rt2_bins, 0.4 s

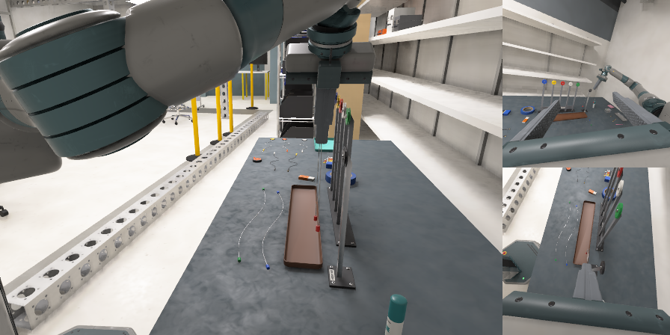R 463 -607 325, 32 27 -91, 64 -77 0, 0. L 416 98 488, 23 -97 -7, -90 -24 36, 128. Camera -19 -960 469, 62 71 -33, 75 -66 -1

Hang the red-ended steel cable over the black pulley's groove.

0 134 118 125 128 128 128 255 128 128 128 128 128 128 0
